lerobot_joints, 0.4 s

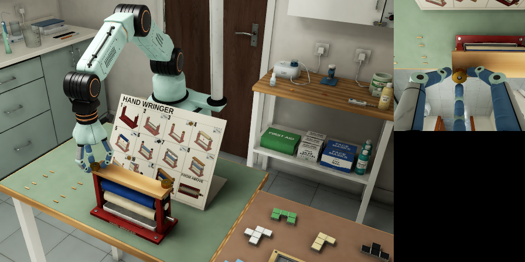R joints -13 40 67 -1 68 -48, 596 134 180, 0 0 -100, 49 87 0, 34, tips 0 -25 147, 22 13 147, -22 12 147. Torso joints 301. Base. Camera 1246 833 816, -76 -41 -50, -48 88 1
{"j1.pos": -12.7, "j2.pos": 40.0, "j3.pos": 66.8, "j4.pos": -1.3, "j5.pos": 67.5, "j6.pos": -47.7, "grip.pos": 24, "thumb_x.pos": 0.0, "thumb_y.pos": -25.2, "thumb_z.pos": 146.6, "index_x.pos": 21.7, "index_y.pos": 12.7, "index_z.pos": 146.6, "middle_x.pos": -22.0, "middle_y.pos": 12.4, "middle_z.pos": 146.6, "t1.pos": 300.9, "forward.pos": 0.0, "left.pos": 0.0, "turn_left.pos": 0.0}

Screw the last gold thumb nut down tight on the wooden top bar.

{"j1.pos": -12.7, "j2.pos": 40.1, "j3.pos": 66.8, "j4.pos": -1.4, "j5.pos": 67.6, "j6.pos": -98.6, "grip.pos": 24, "thumb_x.pos": 0.0, "thumb_y.pos": -24.9, "thumb_z.pos": 146.6, "index_x.pos": 21.6, "index_y.pos": 12.6, "index_z.pos": 146.5, "middle_x.pos": -22.1, "middle_y.pos": 12.4, "middle_z.pos": 146.5, "t1.pos": 300.9, "forward.pos": -0.1, "left.pos": 0.0, "turn_left.pos": 0.0}
